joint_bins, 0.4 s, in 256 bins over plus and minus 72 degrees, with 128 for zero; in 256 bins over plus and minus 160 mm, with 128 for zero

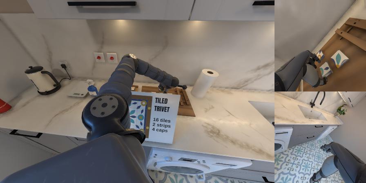R joints 13 62 27 121 68 -103 16, 426 -439 278, 0 0 -100, 100 0 0, 96, tips 15 -12 123, 21 106 124, 4 106 125, -13 107 122, -28 104 102. L joints 91 63 -118 88 51 -74 94, 528 519 42, -18 11 -98, -53 -85 0, 35, tips 15 -13 124, 15 -81 126, 6 -43 74, -10 -40 66, -22 -39 60. Torso joints 826. Base. Head 66 43. Camera 86 75 601, 30 67 -68, 91 -41 0

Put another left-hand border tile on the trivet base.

128 128 127 127 128 128 128 255 128 128 128 128 128 128 128 128 128 128 128 128 128 128 128 125 126 128 126 127 130 129 91 128 128 128 128 128 128 128 128 128 128 128 128 128 128 128 128 128 128 128 128 128
